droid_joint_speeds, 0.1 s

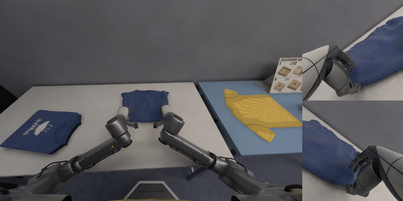R joints 17 23 -52 120 -17 -80 58, 554 -79 60, 30 2 -95, 95 6 30, 40, tips 14 22 134, 25 79 135, 6 79 136, -11 79 131. L joints 14 32 -50 125 -18 -83 65, 542 156 59, 30 3 -95, -95 -8 -30, 40, tips 14 -23 134, 25 -79 135, 7 -79 135, -12 -79 132. Torso joints 746. Base. Head 0 46. Camera 133 0 646, 69 0 -72, 0 -100 0

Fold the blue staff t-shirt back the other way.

[0.33, -0.07, 0.30, 0.01, 0.46, -0.40, -0.11, 0.61, 0.000, 0.000, 0.000, 0.000, 0.000, 0.000, 0.000, 0.000, 0.000, 0.000, 0.000, 0.000, 0.33, -0.02, 0.32, 0.06, 0.58, -0.37, -0.14, 0.61, 0.000, 0.000, 0.000, 0.000, 0.000, 0.000, 0.000, 0.000, 0.000, 0.000, 0.000, 0.000, -0.006, 0.000, 0.000, 0.00, 0.00, 0.00]
